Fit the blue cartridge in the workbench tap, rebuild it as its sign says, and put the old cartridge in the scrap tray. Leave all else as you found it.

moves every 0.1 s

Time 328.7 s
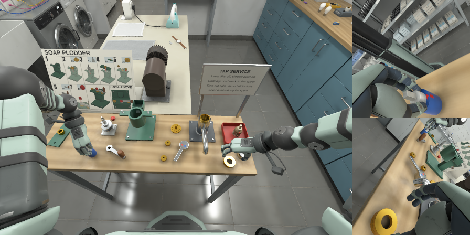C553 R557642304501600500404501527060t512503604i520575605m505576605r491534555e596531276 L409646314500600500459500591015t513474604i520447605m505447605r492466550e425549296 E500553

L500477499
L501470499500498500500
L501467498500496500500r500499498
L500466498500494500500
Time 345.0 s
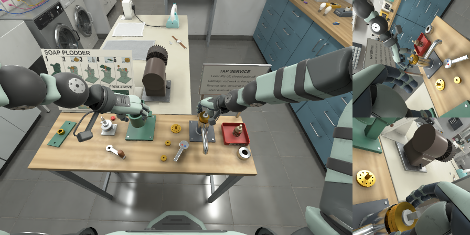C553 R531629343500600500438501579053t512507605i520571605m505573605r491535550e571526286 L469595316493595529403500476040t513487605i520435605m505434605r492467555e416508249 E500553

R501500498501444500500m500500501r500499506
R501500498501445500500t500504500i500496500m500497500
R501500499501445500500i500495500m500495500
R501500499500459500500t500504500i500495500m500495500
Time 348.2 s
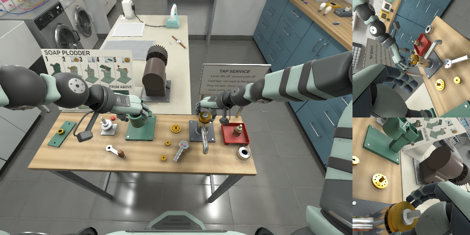C553 R531629343500600500416500554052t512507605i520572605m505571605r491534554e574529288 L469595316493595529403500476040t513487605i520435605m505434605r492467555e416508249 E500553

R501500498501444500500t501505500i500495500m500495500
R501500498501452500500i500495500
R501500498500473500500t500505500i500495500m500495500
R500500498500491500500t500499500i500498500m500498500
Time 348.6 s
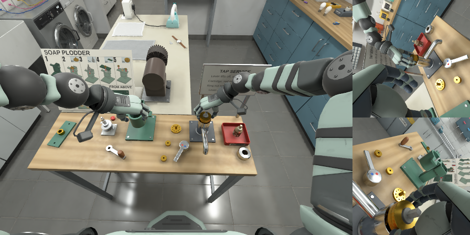C553 R532629343500600500400500502045t513510605i520567605m505567605r491534555e574537293 L469595316493596529403500476040t513487605i520435605m505434605r492467555e417508249 E500553

Rt500506500i500497500m500498500
Rt500514498i499494499m500495498r500500498
R501500498t501522496i499490499m500491498
R500500498500501500500r500500497
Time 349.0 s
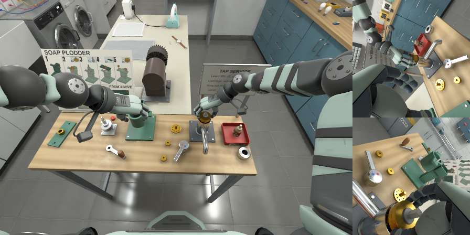C553 R532629343500600500400500500042t512512604i520567605m505567605r491534554e574538293 L469595316493595529403500476040t513487605i520435605m505434605r492467555e417508249 E500553

R499499499499516500500t502520496i499488498m500489498
R499499499499538500500r500500498e509485488
R499499499500551500500r500500498
R499498499500554500500
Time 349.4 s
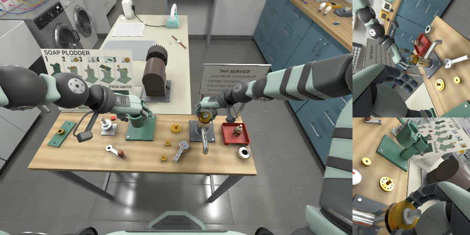C553 R531629343500600500417500555042t511512604i520566605m505566605r491534551e576532289 L469595316493595529403500476040t513487605i520435605m505434605r492467555e416508249 E500553

R498499500499554500500t504521496r500500498
R498499500499554500500
R498499499500553500500r500501498
R498499499500551500500
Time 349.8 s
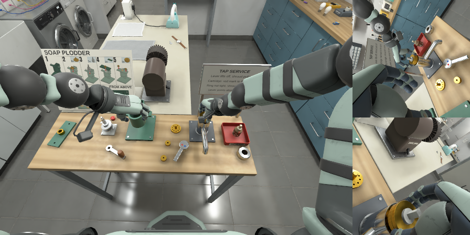C553 R531629343500600500482500598042t512512604i520566605m505566605r491534549e565524286 L469595316493595529403500476040t513487605i520435605m505434605r492467555e417508249 E500553

R498499499499551500500
R498500500499553500500r500501499
R498500500499555500500
R499500499499555500500
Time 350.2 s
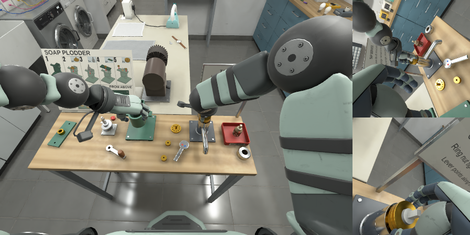C553 R532629344500600500559500581042t512511604i520566605m505566605r491535548e543527288 L469595316493595529403500476040t513487605i520435605m505434605r492467555e417508249 E500553

R499500499499544500500t502511499i499495500m500495499
R498500499500523500500t499500500i500499500m500499500
R498500499500495500500t500499500i500501500m500501500
R498500498499467500500
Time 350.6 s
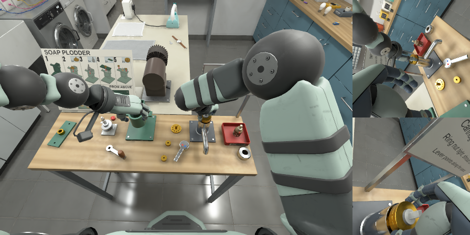C553 R532629344501600500571499570045t511510604i520567605m504568605r491536548e537531289 L469595316493596529403500476040t513487605i520435605m505434605r492467555e417508249 E500553

R499499498500450501500t501499500i500501500m501500500
R500499498501446501500i500501500m501500500
R500499498501447501500t500495500i500504500m500503500
R501499499501449500500t500496500m500503500
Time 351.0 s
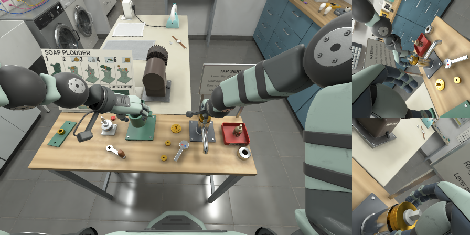C553 R531629344500600499499501600050t512507604i520570605m505571605r491536548e554524287 L469595316493595529403500476040t513487605i520435605m505434605r492467555e417508249 E500553

R502499499501449500500m499503500e555506500
R502499499501447500500m500501500r500499503
R502499499501446500500t501500500r500499504
R501500499501445500500t501501500m501499500r500499505
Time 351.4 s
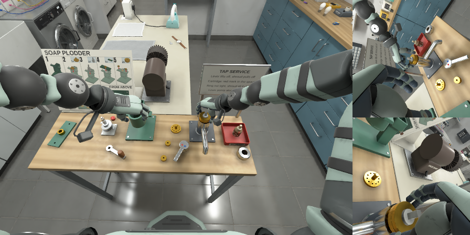C553 R531629343500600499427500569053t512506604i520571605m505572605r491534551e573528287 L469595316493595529403500476040t513487605i520435605m505434605r492467555e416508249 E500553

R501500498501444500500t501503500i500497500m501497500r500499505
R501500498501444500500t500505500i500495500m500495500
R501500498501453500500t500505500i500495500m500495500
R501500498500474500500t500505500i500495500m500495500
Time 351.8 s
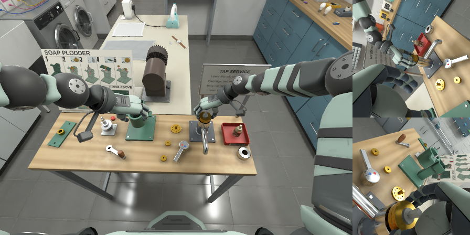C553 R532629343500600500400500502045t513510604i520567605m505568606r491534555e574537292 L469595316493596529403500476040t513487605i520435605m505434605r492467555e417508249 E500553

R501500498500492500500t500499500i499500500m500498500
Rt500506500i499497500m500497499
R500499497500508500500t500514498i499493499m500493498r500500498
R500499499499529500500t501521496i499489498m500490497
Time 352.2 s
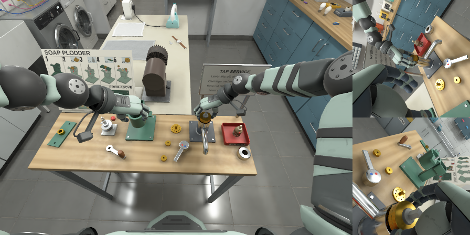C553 R532629343500600500400500504043t512511605i520566605m505567605r491534555e574537293 L469595316493595529403500476040t513487605i520435605m505434605r492467555e417508249 E500553

R499499499499548500500i499490499r500500497e508481485
R499498499500555500500t503521496i499489498m500489497
R498498500500555500500r500500498
R498498500499554500500t503520496r500500498
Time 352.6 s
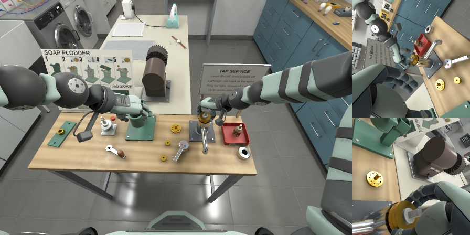C553 R531629343500600499439501579041t512512604i520566605m505566605r491534551e574529287 L469595316493595529403500475040t513487605i520435605m505434605r492467555e416508249 E500553

R498498500499554500500
R498498500500552500500m500489498r500501498
R498499499500551500500
R498499499499552500500
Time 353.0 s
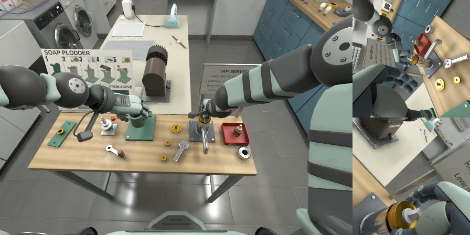C553 R532629344500600499513501599041t511512604i520565605m505566605r491535549e556524287 L469595316493595529403500475040t513487605i520435605m505434605r492467555e417508249 E500553

R498499500499554500500t504521496r500501498
R499499500499555500500
R499499499500551500500t503515498i499493499m500492498
R499499499500532500500t500504500i500498500m500498500r500499501
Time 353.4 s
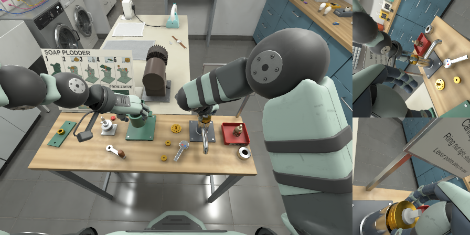C553 R532629344500600501578500563042t512512604i520566605m505567605r491535547e538531289 L469595316493595529403500476040t513487605i520435605m505434605r492467555e417508249 E500553

R498499499499507500500t499500500i500501500m500501500
R498499498500477500500t500499500
R499499498500455501500i500501500m500501500
R500499497500447501500t501499500i500501500
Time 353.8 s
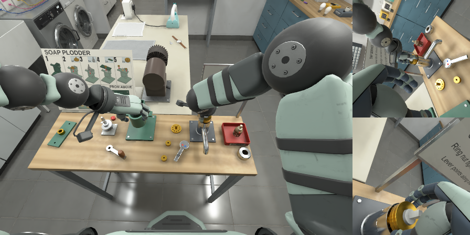C553 R532629344500600499545501589046t511510605i521568605m505569606r491534549e542527288 L469595316493595529403500476040t513487605i520435605m505434605r492467555e417508249 E500553

R500499498501446500500t500497500i500503500m500502500
R500499499501448500500t501496500i500505500m500504500r500500503
R501500499501449500500i499504500r500500504
R502499499501448500500t501499500i499501500m501501500r500500505e554511500
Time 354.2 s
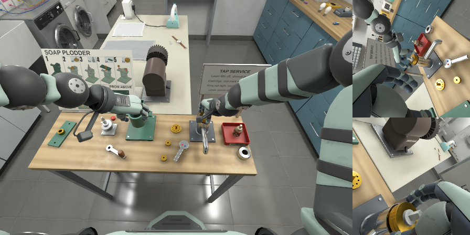C553 R531629343501600499468501595053t512507605i520572605m505573606r491534552e563524286 L469595316493595529403500476040t513487605i520435605m505434605r492467555e417508249 E500553

R502499499501446500500
R502500499501445500500r500500503
R502500499501445500500t500501500i500498500m500499500
R501500498501445500500t500505500i500495500m500495500
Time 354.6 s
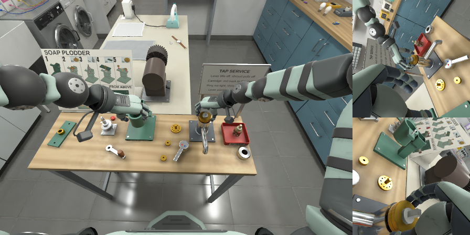C553 R531629343500600500409500541051t512507605i520570605m506572606r491534555e576531289 L469595316493595529403500476040t513487605i520435605m505434605r492467555e416508249 E500553

R500500498500447500500i500495500
R501500498500465500500t500505500i500495500m500495500
R501500498500487500500t500499500i500500501m500494500
Rt500502500i500499500m500498499
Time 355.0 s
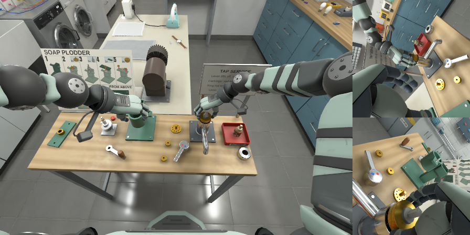C553 R532629343500600500400500500045t513510605i520568606m505567606r491534555e575538293 L469595316493596529403500476040t513487605i520435605m505434605r492467555e417508248 E500553

Rt501511499i500494500m500495499r500500498
R501500498500503500500t501519497i499491499m500492498
R500500499500520500500t502520496i499490498m500490497r500500498
R499499499499541500500t502521496i499489498m500487497r500500498
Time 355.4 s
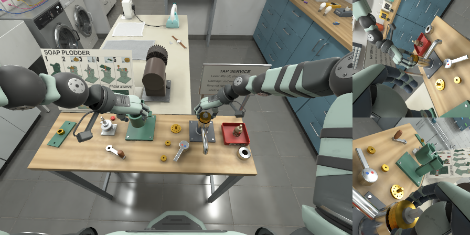C553 R532629343500600500401500513042t512512604i520566605m505567605r491534554e575536292 L469595316493595529403500476040t513487605i520435605m505434605r492467555e417508249 E500553

R498498499499552500500m500488497r500500498
R498498500500554500500r500500498
R498499500500554500500r500500498
R498499500500555500500
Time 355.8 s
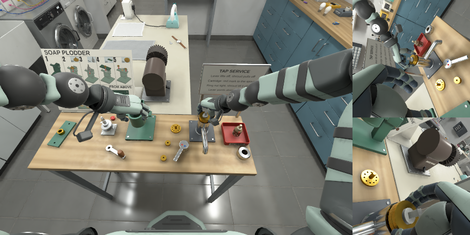C553 R531629343500600499449501586041t511512604i521566605m505567605r491534551e572527287 L469595316493595529403500476040t513487605i520435605m505434605r492467555e416508249 E500553

R498499500499553500500t503521496r500500498
R498499500499551500500
R498499500500551500500r500501498
R498499500500553500500
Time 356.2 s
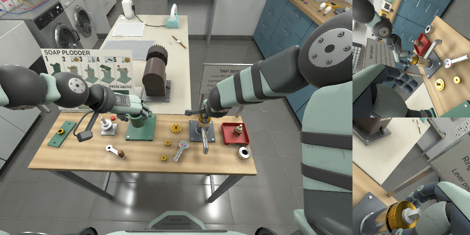C553 R532629344500600500525500597041t511512604i520565605m505567605r491535549e552524287 L469595316493595529403500476040t513487605i520435605m505434605r492467555e417508249 E500553

R499499500499555500500
R499499500499555500500t504519497i498491499m500490498r500501499
R499499499500540500500t502509499i499496499m500495499
R499499499500518500500t500499500i501500500m500500501r500500501
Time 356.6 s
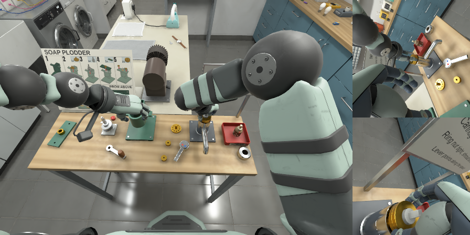C553 R532629344500600500578500563042t511512605i520566605m505567605r491536548e536531289 L469595316493595529403500476040t513487605i520435605m505434605r492467555e417508249 E500553

R499500499499489500500i501500500m500501500r500499501
R499499498500462500500i500501500e524485496
R500499497500448501500t501499500m500500499
R500499497500446501500t500498500i499502500m500501500
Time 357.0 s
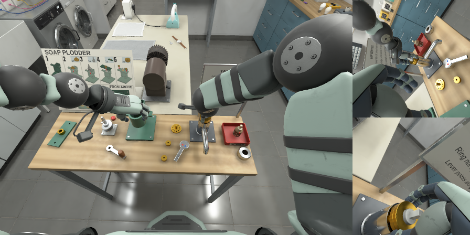C553 R532629344500600499534501594046t511510605i521568605m505570605r491535549e545526288 L469595316493595529403500476040t513487605i520435605m505434605r492467555e417508249 E500553

R500499498501447500500t500495500i500505500m500504500r500500501
R501499499502449500500t501496500i499505500r500499504
R501499500501449500500t501498500i500502500r500499505
R501499500501447500500t501500500m500499500r500499504
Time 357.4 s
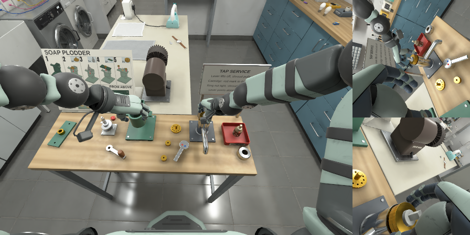C553 R531629343501600499467501594054t512506605i520572605m505573605r491534552e566525286 L469595316493595529403500476040t513487605i520435605m505434605r492467555e417508249 E500553

R502500499501445500500r500500503
R502501498501445500500
R501500498501444500500t501503500i500496500m500497500
R501500499501444500500t501505500i500495500m500495500
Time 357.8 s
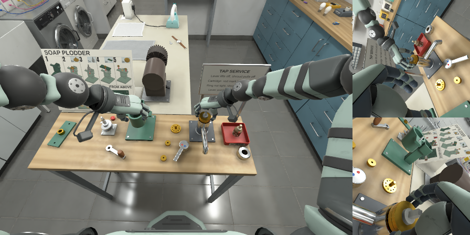C553 R531629343500600500404500529049t512508605i520570605m505570606r491534555e575533290 L469595316493595529403500476040t513487605i520435605m505434605r492467555e416508249 E500553

R501500499501457500500i500495500m500495500
R501500498500479500500t500505500i500495500m500495500
Rt500501500i499499500m500499500
R500499497500499500500t500508499i499496500m500496499
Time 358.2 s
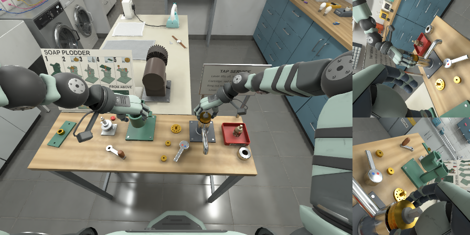C553 R532629343500600500400500500044t513510605i520567605m505568606r491534555e574538293 L469595316493595529403500476040t513487605i520435605m505434605r492467555e417508249 E500553

R500499497500512500500t500516498i499493499m500493498r500500497
R499499499499534500500t501520496i499490498m500490497e509486489
R499499500499550500500i499491499
R499498499500555500500t503521496i499490499m500489498r500500498
